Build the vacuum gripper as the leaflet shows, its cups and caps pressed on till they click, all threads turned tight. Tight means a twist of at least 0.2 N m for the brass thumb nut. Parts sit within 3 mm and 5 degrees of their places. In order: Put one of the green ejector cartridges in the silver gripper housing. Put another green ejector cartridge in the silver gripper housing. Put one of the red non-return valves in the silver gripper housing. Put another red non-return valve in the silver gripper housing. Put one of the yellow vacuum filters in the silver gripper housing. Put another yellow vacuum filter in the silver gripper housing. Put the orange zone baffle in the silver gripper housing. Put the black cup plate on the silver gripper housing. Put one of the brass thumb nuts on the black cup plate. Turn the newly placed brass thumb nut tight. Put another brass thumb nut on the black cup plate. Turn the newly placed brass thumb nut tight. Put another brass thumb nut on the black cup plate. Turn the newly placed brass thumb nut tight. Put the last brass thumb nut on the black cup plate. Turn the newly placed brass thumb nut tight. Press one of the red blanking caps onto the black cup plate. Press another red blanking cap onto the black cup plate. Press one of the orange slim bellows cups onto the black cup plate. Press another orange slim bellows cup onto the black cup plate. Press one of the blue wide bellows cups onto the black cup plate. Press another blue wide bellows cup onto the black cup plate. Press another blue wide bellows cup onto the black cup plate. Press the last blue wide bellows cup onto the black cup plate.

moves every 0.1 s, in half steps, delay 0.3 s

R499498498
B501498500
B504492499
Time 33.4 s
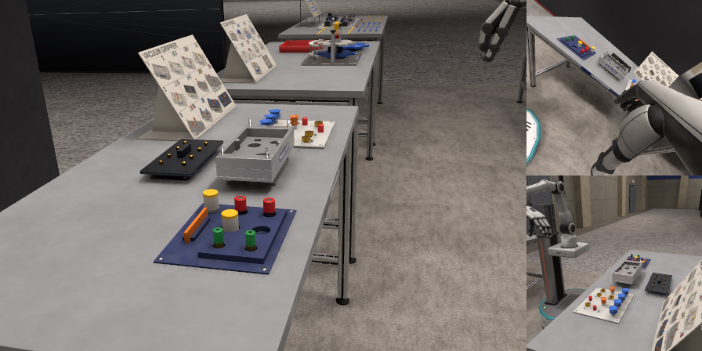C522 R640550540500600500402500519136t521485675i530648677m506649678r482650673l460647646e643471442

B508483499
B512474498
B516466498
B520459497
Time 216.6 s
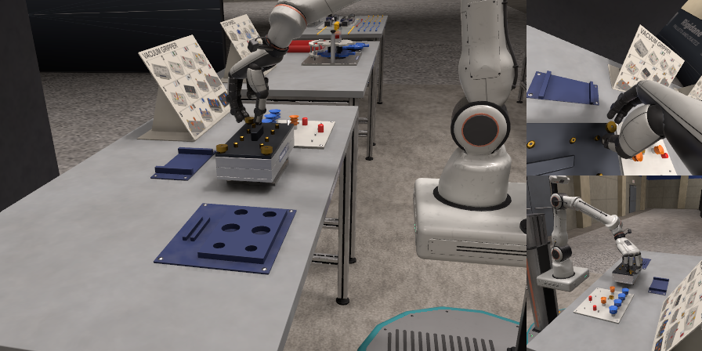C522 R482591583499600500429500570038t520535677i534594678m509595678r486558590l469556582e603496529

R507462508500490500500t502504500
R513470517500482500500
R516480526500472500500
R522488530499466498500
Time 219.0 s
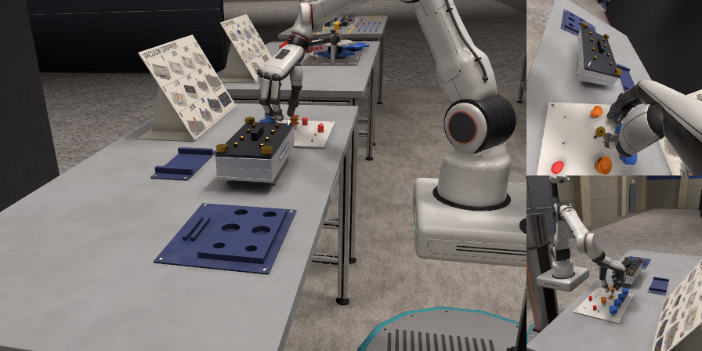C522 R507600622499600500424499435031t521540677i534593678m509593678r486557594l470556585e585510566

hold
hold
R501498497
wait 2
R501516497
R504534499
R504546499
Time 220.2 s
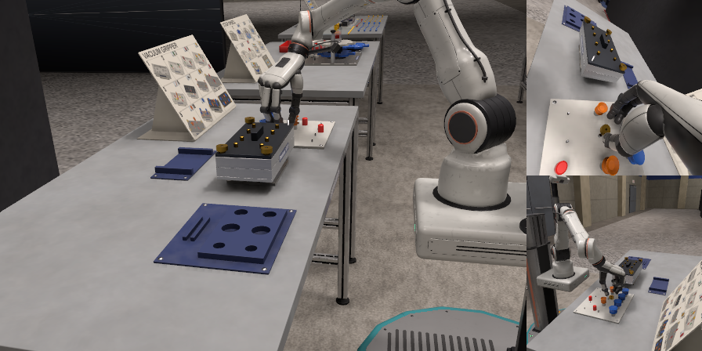C522 R507607622500600500424500435031t521540677i534593678m509593678r486557594l470556585e584510567

R502502499
Rt500504500i500496500m500495500
hold
Rt500504500i500496500m500495500
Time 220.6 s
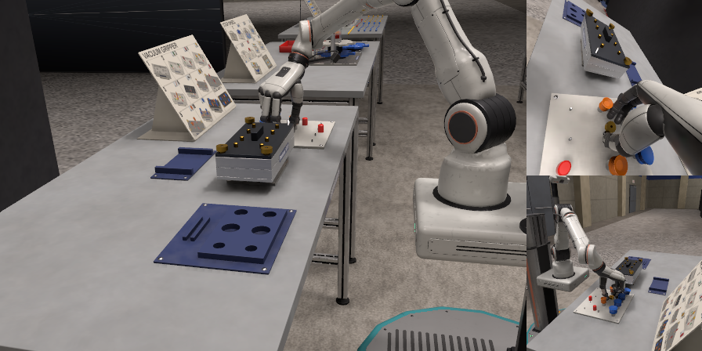C522 R507612622500600500424500435031t521540677i534593678m509593678r486557594l470556585e584511568

Rt500505500i500496500m500495500
Rt500501500i500496500m500495500
Ri500496500m500495500
Rt500503499i499500500m500499500
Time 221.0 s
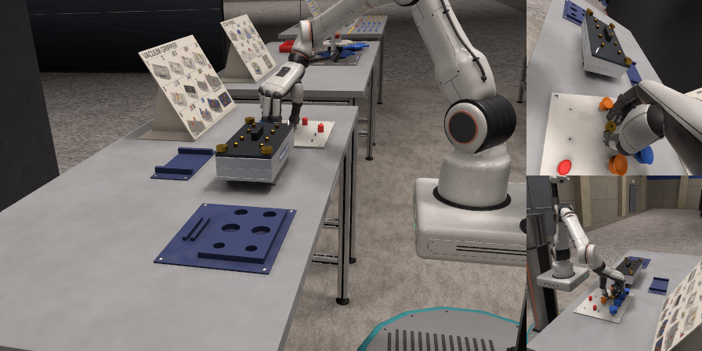C522 R507612622500600500424500435025t521542677i534589678m509588678r486557594l470556585e584511568

Rt500508498i499499499m500499499r500500499l500500499
Rt501513497i499498499m500497498r500500496l501500496
Rt501515496i499495498m500495497
R501492497r500500496l501501496
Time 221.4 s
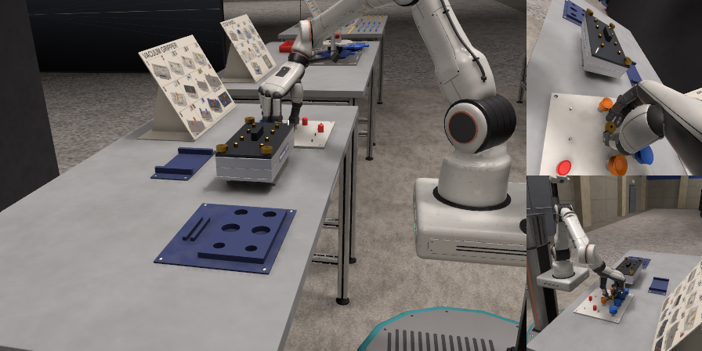C522 R507612622500600500424500435021t521542677i534586678m509584678r486557594l470556585e584511568

R500478496t502512497i499494499r500500496l501501496
R501454497r500501496
R502430499r500501496l500501497
R502414493500506500500t500510497i499494498r500501496l500501497
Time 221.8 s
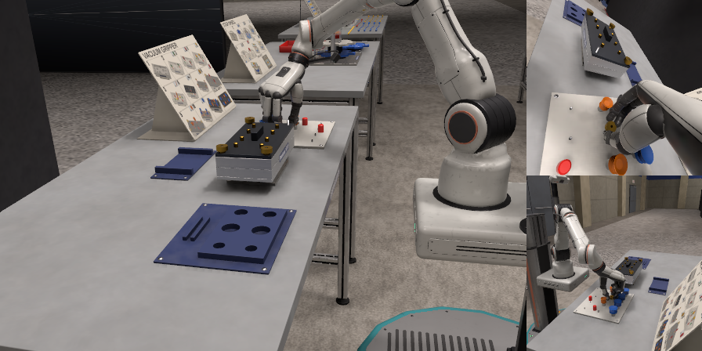C522 R507612622500600500424500435017t521546676i533586677m509584677r486557590l470556581e584511568

R502414482500518500500
R502428471500530500500r500501496l500501497
R503446469500536500500
R503464467500536500500
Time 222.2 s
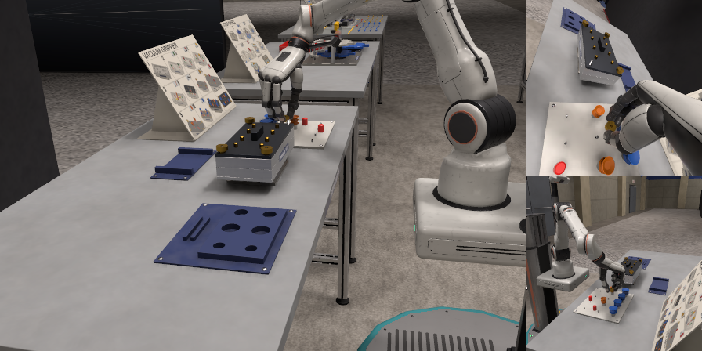C522 R507599621500600500423500436017t522547676i533586678m509584677r486558585l470558577e586508564

R503474467500536500500r499502498l500501498
R504480466500536500500
R505482468501536502500
R503484469501536502500
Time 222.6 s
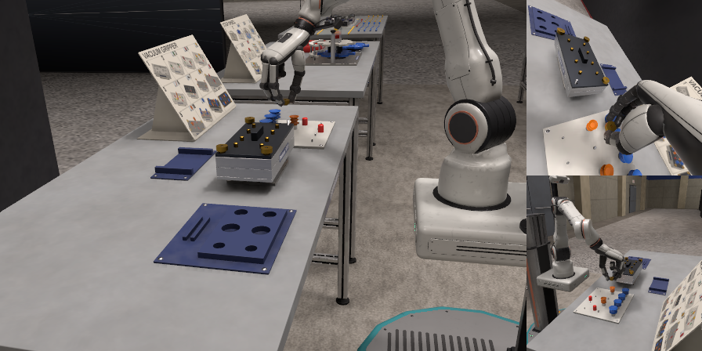C522 R507587615500600500409500457017t521546676i533586678m509584677r486558581l469559574e594501552

R503486467501536502500
R503490469500536500500
R503490467500536500500
R503492467502536499500
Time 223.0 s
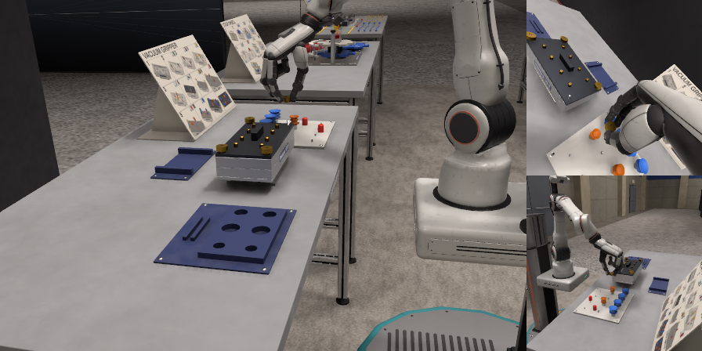C522 R508583608500600500401500484017t521546676i533586678m509584677r486560580l469559572e602497539

R504492466502536499500
R503494469502536499500
R503494469502536499500
R503496469500536500500
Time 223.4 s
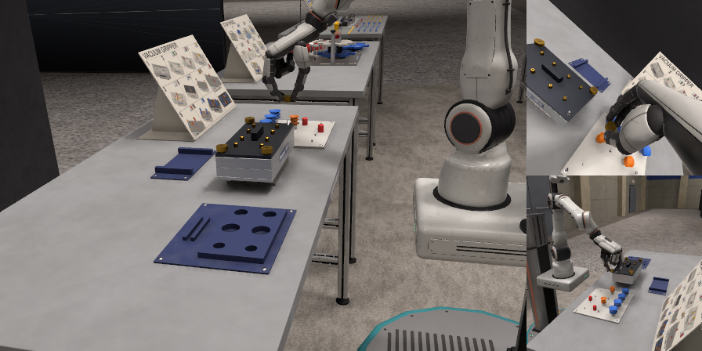C522 R509582602500600500401500512017t521546676i533586678m509584677r486560580l469559572e610496528

R503496469500536500500
R503498469502536499500
R503498467502536499500
R501498468500536500500
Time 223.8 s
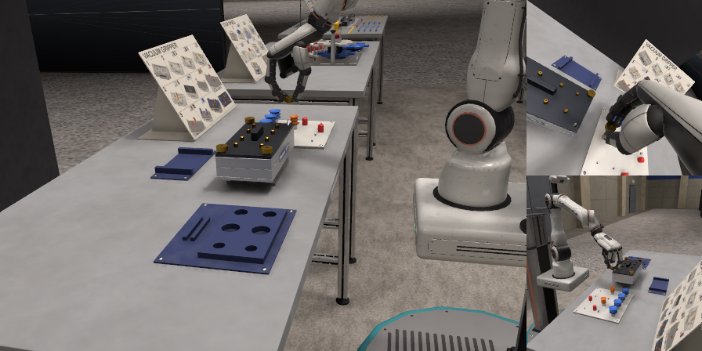C522 R509581595500600500408500539017t521546676i533586678m509584677r486560580l469559572e618496521

R501500470500536500500
R503502469499536498500
R501502470499538498500
R501502470499536498500
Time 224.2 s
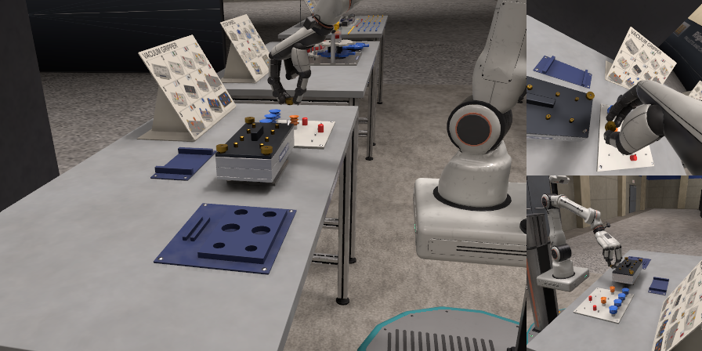C522 R510581588500600500422500562017t521546676i533586678m509584677r486560580l469559572e625497518

R502504471499534498500
R502508476501528497500
R501514485501520497500
R501512491499512498500
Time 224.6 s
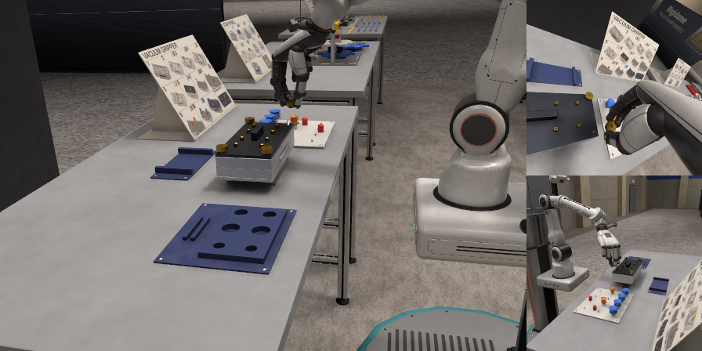C522 R510581581500600500442500582017t521546676i533586678m509584677r486560580l469559572e628497519

hold
hold
R500500500
hold
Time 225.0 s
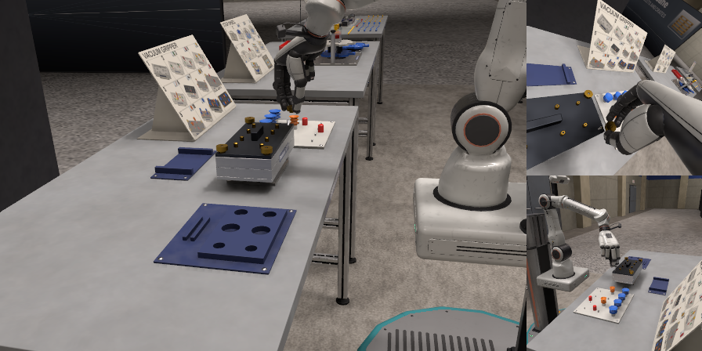C522 R511583578500600501455499590017t521546676i533586678m509584677r486560580l469559572e627497522

R500500500
R500500500499500503500
R495502498498500505500
R492504496498500505500
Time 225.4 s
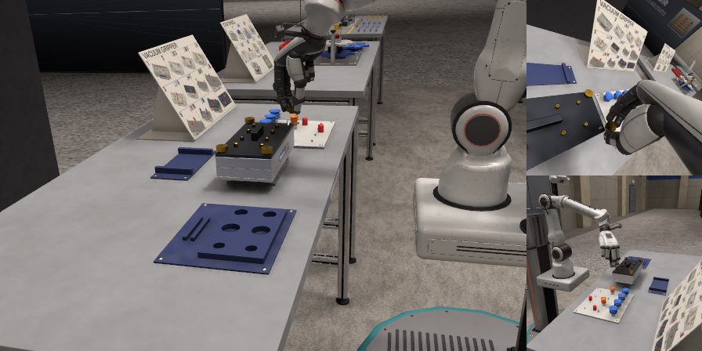C522 R511584577500600501456500590017t521546676i533586678m509584677r486560580l469559572e627497522

R492508496498500505500
R493512498498500507500
R496512500
R498510501
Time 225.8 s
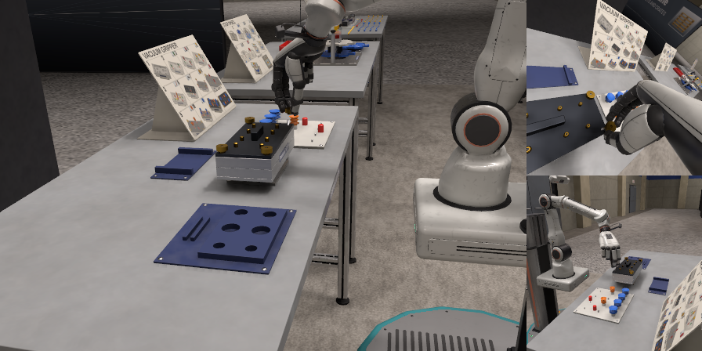C522 R509584577497600499456500590017t521546676i533586678m509584677r486560580l469559572e627497522

R500510500
R502510499
R502510499
R500510500
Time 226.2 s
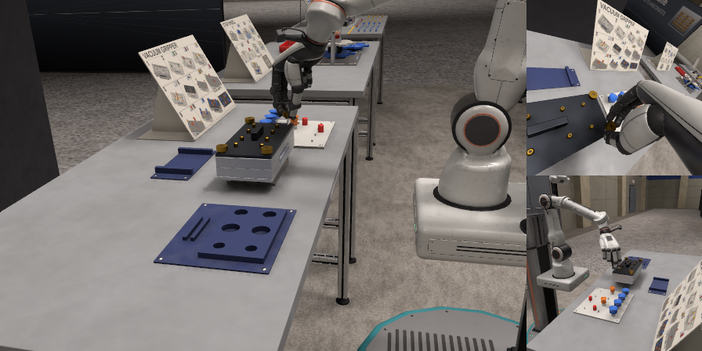C522 R508587577495600498456499590017t521546676i533586678m509584677r486560580l469559572e626497522

R500510500
R500510500
hold
R502502499
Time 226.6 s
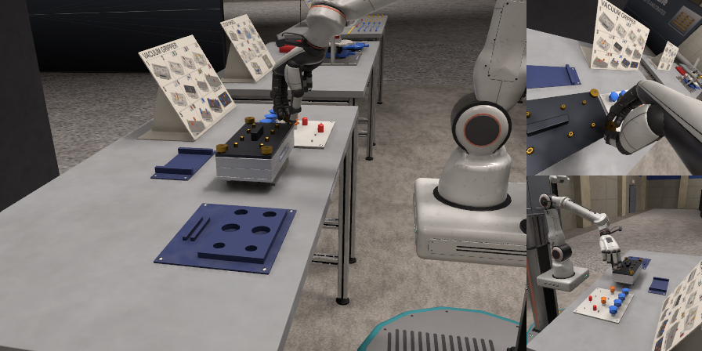C522 R508589576495600499456499590017t521546676i533586678m509584677r486560580l469559572e626497522

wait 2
Rt500505499i500497499m500498499
R500502500t500499500i500499500m500499500
Ri500501500m500501500
Rt500498500i500502500m500502500
Rt500498500i500503500m500503500
Rt500497500i500503500m500503500
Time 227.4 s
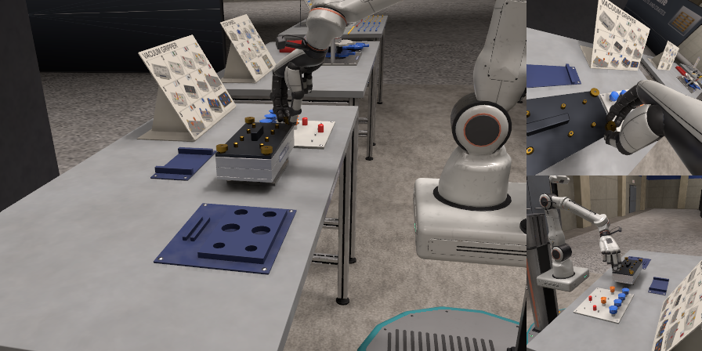C522 R508590577495600499456499590019t521545676i534587678m509584677r486560580l469559572e625497522

Ri500503500m500503500
Rm500504500r500499502l500499502
Rr500499505l501498505
Rt501499500r500499505l502496506
R500500504501500497500t501496501i500503500m500504501r500498510l501498507
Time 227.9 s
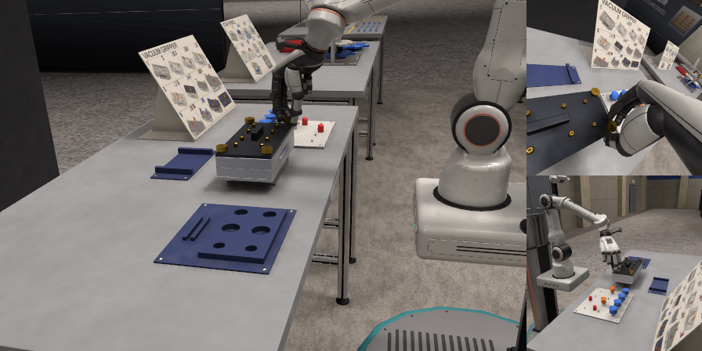C522 R508591576495600499456499590026t521542676i534590678m509588677r486560580l469559572e625497522

R493500511501500491500r500499507
R480500516503500490500t500495500i500505500m500505500r500499506l500500504
R463500516502500495500r500500503
R459500522t501498499i500504500m500504500r500500503l501500502
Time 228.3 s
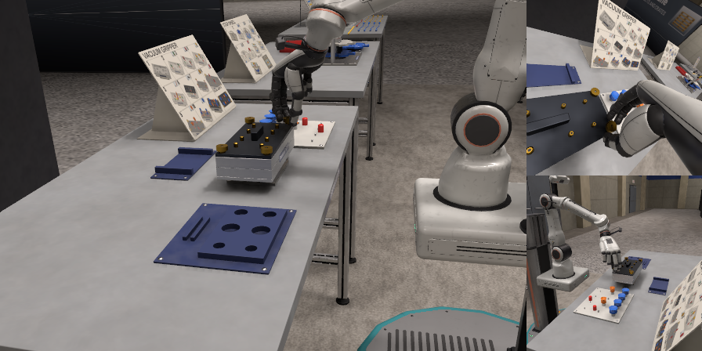C522 R508591577496600499456499590029t521541676i534592678m509592677r486558586l470556578e625497522

R466500536t502501499i500503500m500504500r500500502l501500502
R485498546t501502499i500505500m500505500
R507498548t497504499
R529500538t495500499i500505500m500505500
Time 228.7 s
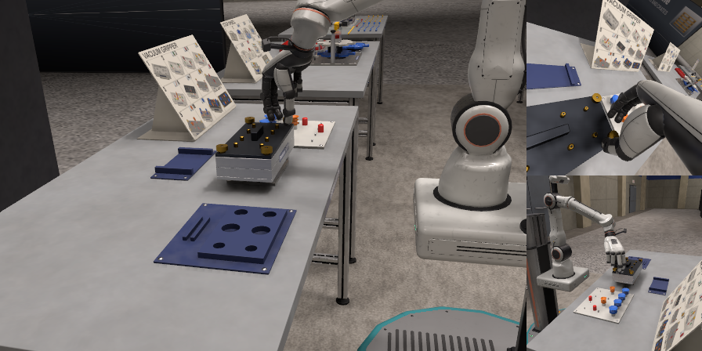C522 R502591580501600500456501590046t521529677i534597678m509597678r486557593l469556583e615496525

R544500522t489501499l500500501
R546500498t487492500i500505500m500505500
R533502475t490487501
R512502463t495485501i500504500m500504500
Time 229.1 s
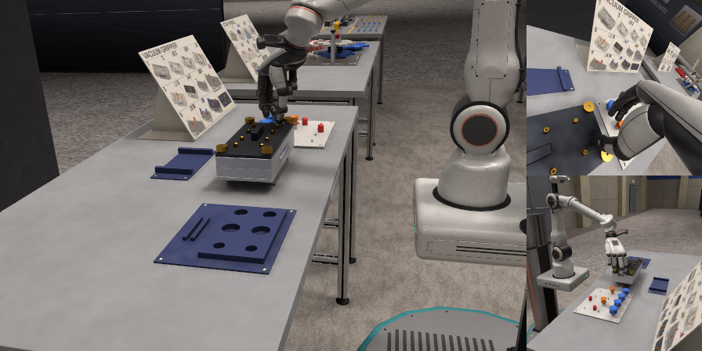C522 R501591589500600499457501590047t530534676i534602678m509602678r486557594l470556584e612496526

R490500461t499487501i500503500m500503500
R471498474t502490501i500504500m500504500
R457500495t504493501i500504500m500504500
R459500515t505497500i500505500m500505500
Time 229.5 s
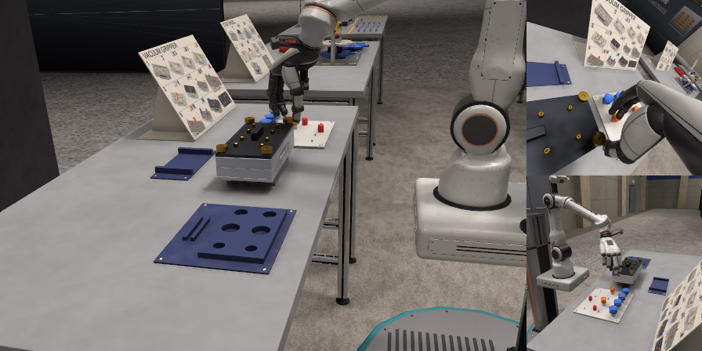C522 R508591586500600500456500590060t516525676i534607678m509607678r486557594l470556585e619496523

R468500533t505501500
R487498545t505506500i500503500m500503500
R511498547t502510500
R532498533t496511500
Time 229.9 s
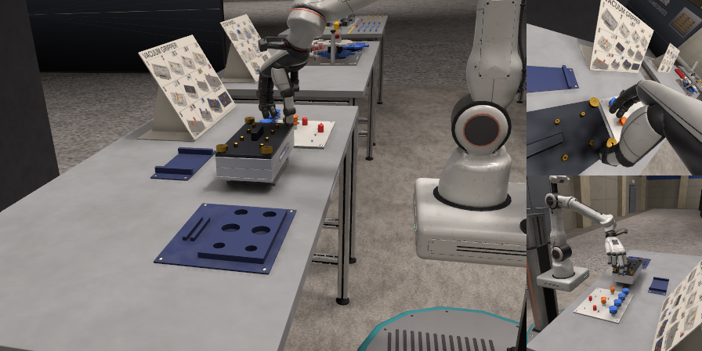C522 R500591584501600500456500590081t518510677i534612678m509612678r486557594l470556585e613496526

R544498516t491510500
R548500497t489508500
R542502476t485497500
R521504460t485490500
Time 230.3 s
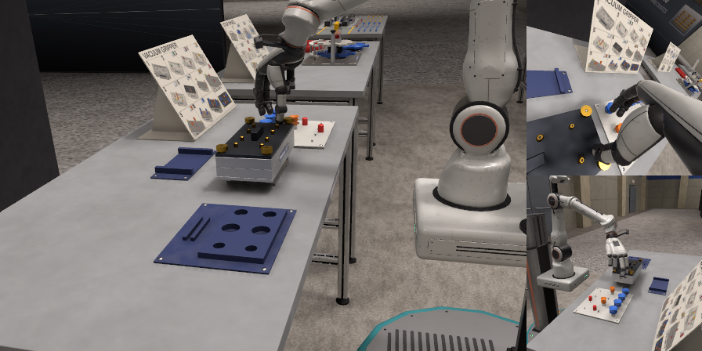C522 R499591591500600499457501590082t534511677i534615678m509615678r486557594l470556585e610496527

R495504453t489484501
R475504462t495482501
R461502482t503486501
R460500507t507493501
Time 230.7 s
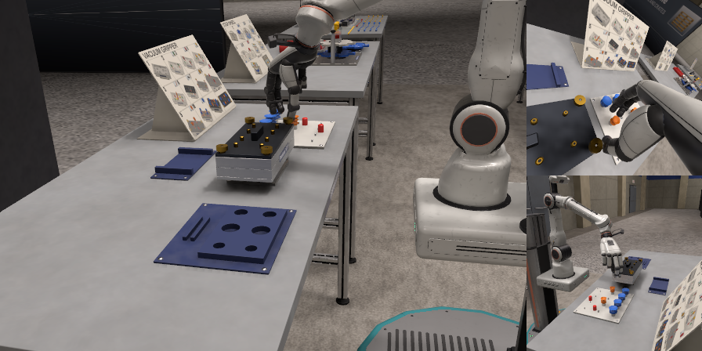C522 R506590590500600500457500590060t522534675i534615678m509615678r486557594l470556585e617496524

R468498529t511500501
R486498542t512508501
R509498546t508516501
R530500536t500519500
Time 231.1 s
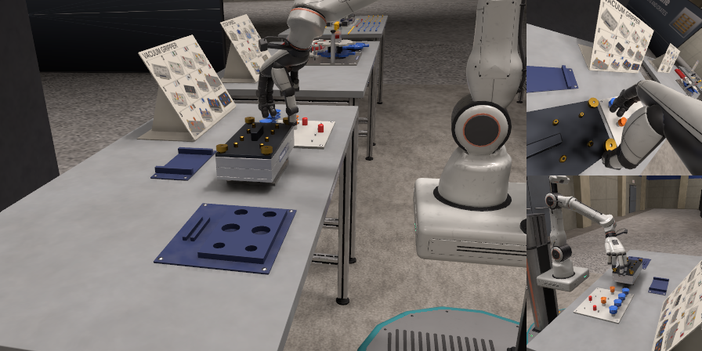C522 R500591584501600500456500590088t510506675i534615678m509615678r486557594l470556585e613496526

R545500517t493517500
R550500496t491513500
R541502474t487501500
R521502458t487493500
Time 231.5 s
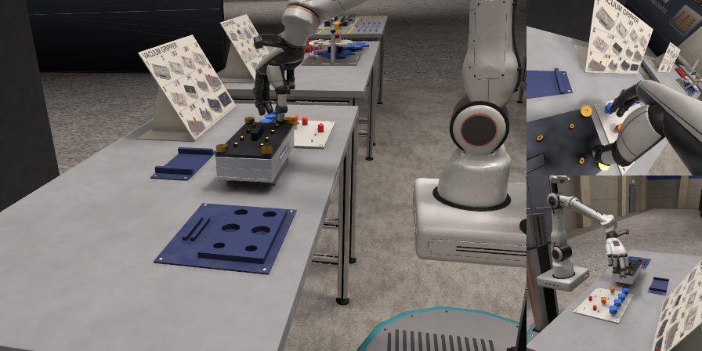C522 R499591591500600499457501590082t535512676i534615678m509615678r486557594l470556585e610496527

R496502455t489485501
R476504464t495479502
R461504481t502479502
R456504502t512484502
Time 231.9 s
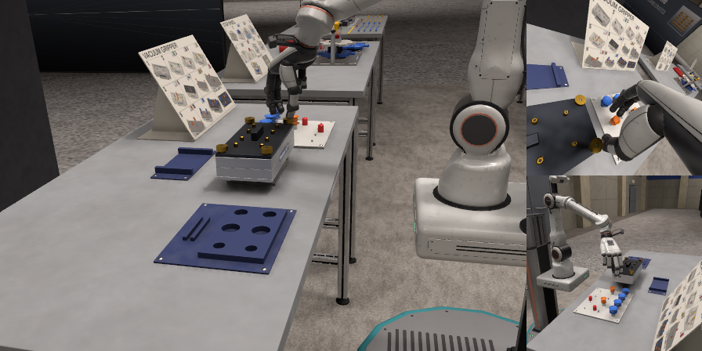C522 R506590589499600500457499590057t520537674i534615678m509615678r486557594l470556585e617496524

R464500524t513496502
R485498540t515506502
R509498546t509513501
R530500536t503518501
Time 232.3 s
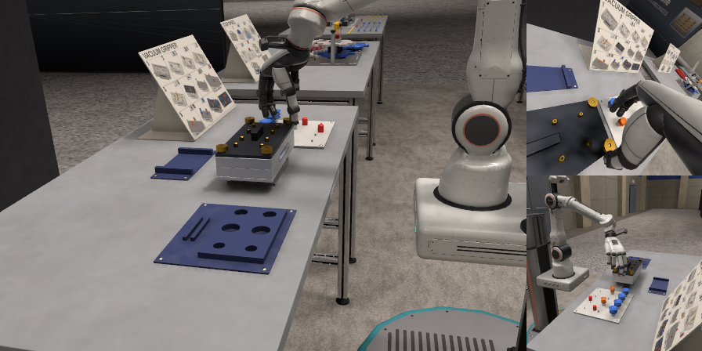C522 R500591584501600500456500590088t509506675i534615678m509615678r486557594l470556585e613496526

R546500519t495519500
R548500497t492516500
R541502478t484514500
R527502469t478510501
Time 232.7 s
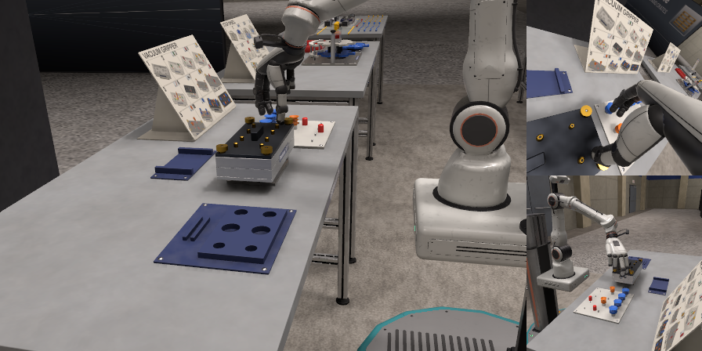C522 R499591591500600499457501590087t533507677i534615678m509615678r486557594l470556585e610496527

R506504466t475503501
R498504471t472495501
Rt471489500
Rt472487500
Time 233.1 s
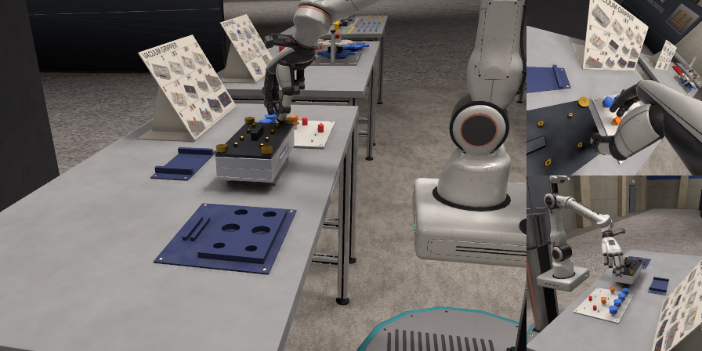C522 R505590587498600500459499591065t546528675i534615678m509615678r486557594l470556585e617496524

Rt470493498
Rt479501497
Rt490502498
R494500500t510500501
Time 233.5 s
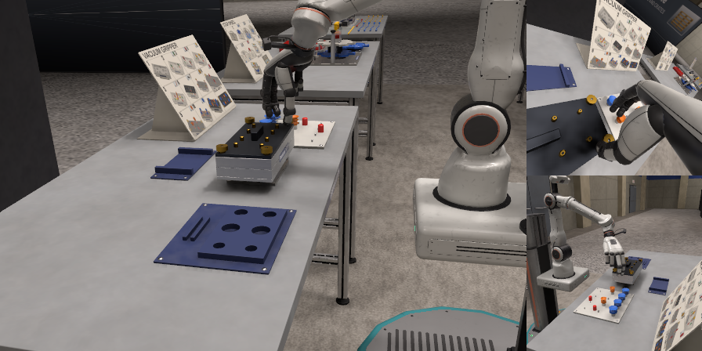C522 R504591583500600500458500591074t528519677i534615678m509615678r486557594l470556585e617496525

R477500500t518500503
R466500506t517500502
R468498523t514505502
R478500538t511510501
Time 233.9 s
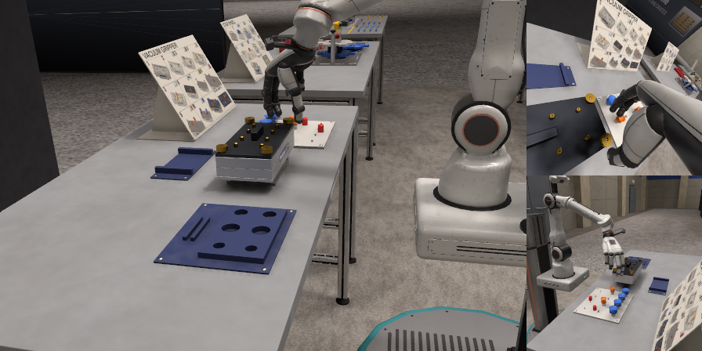C522 R504591584500600500456500590076t504518674i534615678m509615678r486557594l470556585e617496525

R499498543t505513500
R520498537t500512500
R537498525t496508499
R544500505t493503500
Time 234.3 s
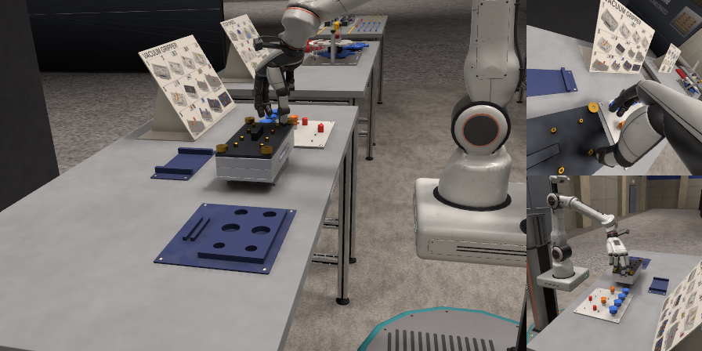C522 R498591587501600500456501590083t526511677i534615678m509615678r486557594l470556585e610496527

R539500483t493498500
R527500469t494493500
R511500460t496489500
R491500459t500487501
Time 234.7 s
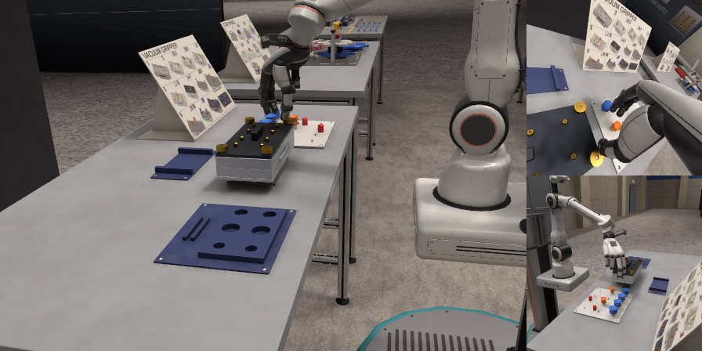C522 R503591592500600500456500590067t526527676i534615678m509615678r486557594l470556585e613496526

R472500470t504487501
R465496481499498498500t507499501i500495500m499496500
R477486485500492500500t507502500i500490500m499490500
R493480488498480501500t505502500i500488500m500488500
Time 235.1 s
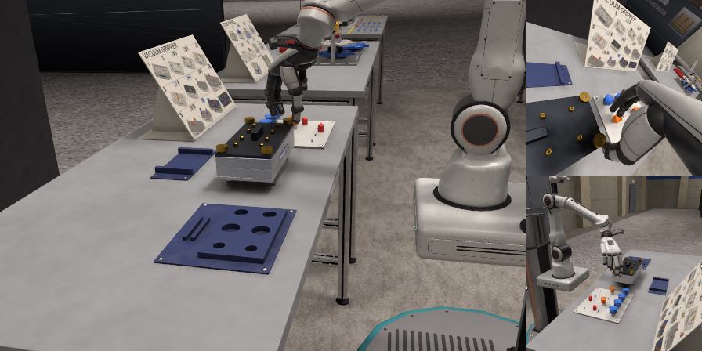C522 R506591586500600501456499590073t514521676i534615678m509615678r486557594l470556585e618496524

R504484492498462501500i500488500m500488500
R507492495498450501500i500488500m500488500
R507494497498450501500t500506500i500499500m500500499
R506496498499454503500t500519499i499496499m500497499r500500497l501500497
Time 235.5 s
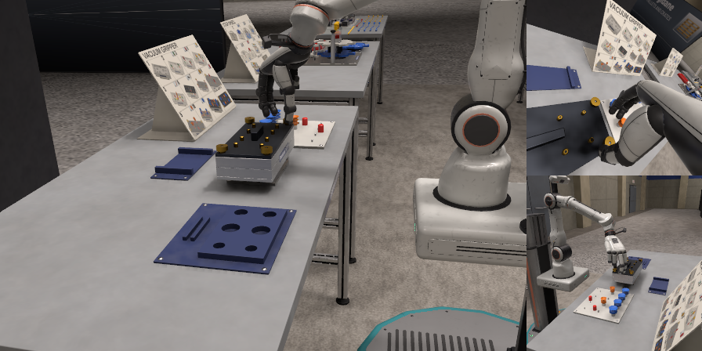C522 R501589582501600500449500586069t521516676i534606678m509607678r486557594l470556585e617496524

R506498498499458503500t500505500i500497500m500497500r499500500l501500500
R506498498499458503500t500505500m500497501r500500501
R506498498498458501500t500505501m500497501
R506500498498458501500t500513500i500499500m500498500
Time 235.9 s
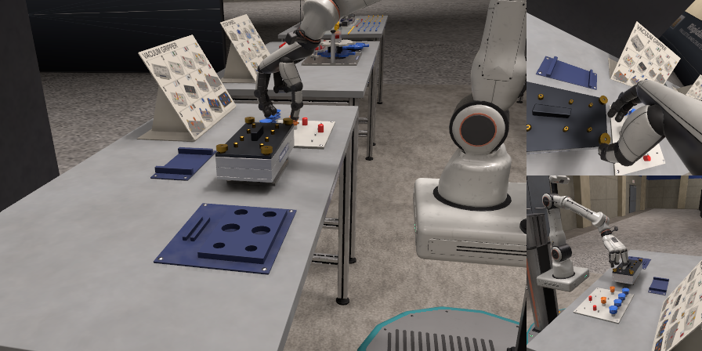C522 R502588581501600500422501563057t522521676i534599678m509600677r486557593l470556584e621496522

R503500497499458503500t500513500
R505500496499458503500t500509498i499495498m500494498r500500498l500500499
R506498498498458501500t500499500i500499500m500500501r500500499
R506500498498458501500t500499500i500501500m500501500l500499500
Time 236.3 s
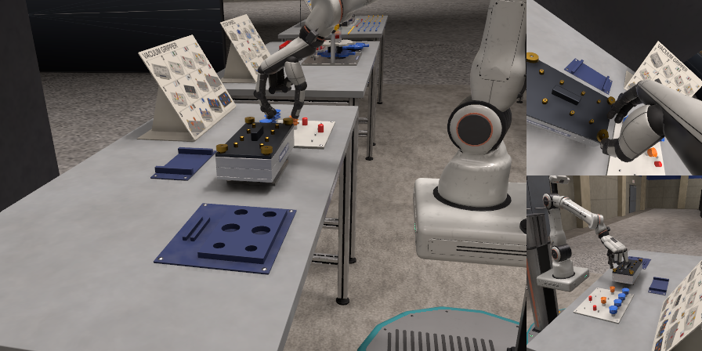C522 R503588580501600500408501539045t522529677i534594678m509596678r486557594l470556585e620496521

R506500498498450501500t500509499i500498500m500498499r500500498l500500499
R505500496498442501500t500501500i500501500m500501500r500500501l500500501
R505498496496438501500t500504500i500498500m500498500r499500500l500501500
R507500495497432499500t500496501i500503501m500502501r500500501l500500501
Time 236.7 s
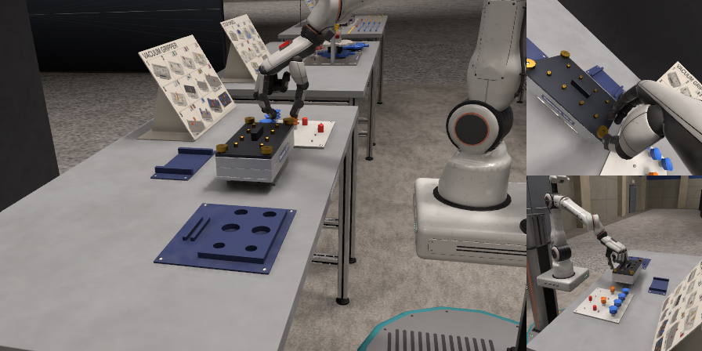C522 R504588580500600501400500504035t522537676i533592678m509593678r486557593l470556584e617496523

R509502495497420499500
R509502495497414497500i500502500
R509500495497414497500l501500500
R509502495497420497500
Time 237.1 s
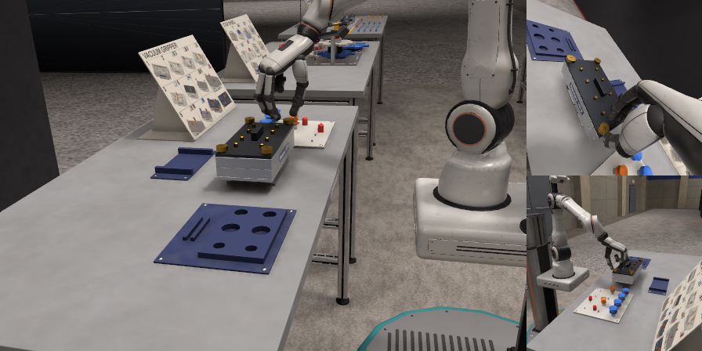C522 R506588579499600502409500458029t522541676i533592678m509592677r486557593l469556584e608496530

R507508495497440497500
R503514497496464495500
R504516499498484494500
R504516499
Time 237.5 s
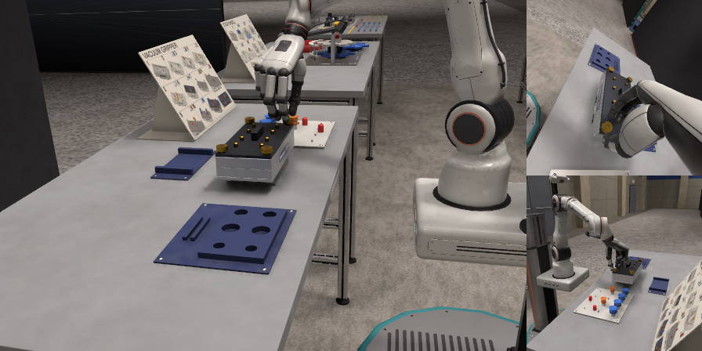C522 R507588578498600501446500416033t522539676i533594678m509593678r486557593l470556585e595499542

hold
R502504499500500500500m500502501
Rm500503501
Rm500504502
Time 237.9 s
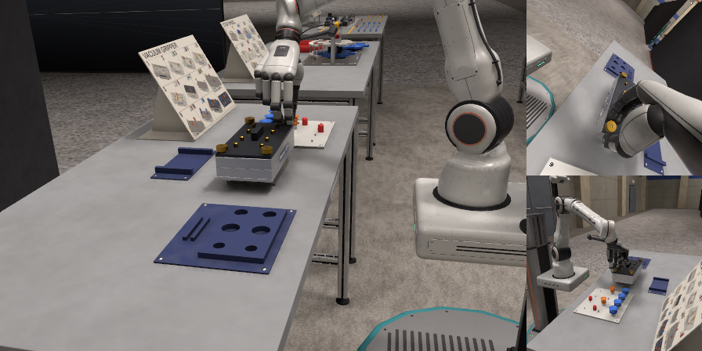C522 R508591577500600500467500406032t522539676i533594678m509592677r486557593l470556585e590501545

R499502498t500503500i500497500m500500501
Rt500504500i500496500m500497501
R499502496499508498500t500504500i500496500
R500502496499534498500t500504500i500496500m500496501
